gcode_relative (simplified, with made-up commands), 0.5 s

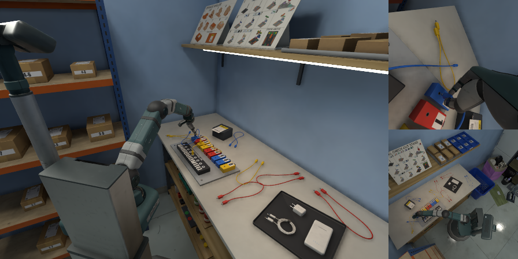R 782 -92 81, 6 -44 -89, 85 49 -18, 3, tips 16 35 124, 16 59 126, 6 45 63. Base. Camera -438 -438 742, 86 25 -45, 26 -96 -3

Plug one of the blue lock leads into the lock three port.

G91 G1 X-0.3 Y1.3 Z-9.1 A0.0 B0.0 C0.0 S0.6
